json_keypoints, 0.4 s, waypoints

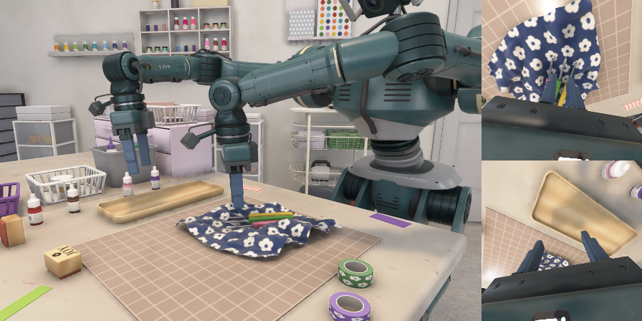R 573 -306 115, -7 8 -99, -71 -70 0, 70. L 470 -97 60, -8 0 -100, -57 -82 4, 19. Base. Camera 889 360 271, -67 -71 -21, -73 68 -1
{"right": {"points": [581.8, -315.8, 234.4, 604.9, -274.8, 115.2, 541.1, -338.1, 114.9]}, "left": {"points": [480.2, -97.5, 179.4, 459.4, -113.0, 60.7, 481.4, -81.3, 59.0]}, "base": [0.0, 0.0, 0.000]}

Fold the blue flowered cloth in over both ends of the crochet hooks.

{"right": {"points": [581.7, -312.5, 234.3, 604.8, -271.5, 115.1, 541.0, -334.9, 114.9]}, "left": {"points": [457.7, -64.6, 193.8, 438.2, -96.0, 75.3, 459.1, -35.9, 73.1]}, "base": [0.1, 0.1, 0.000]}
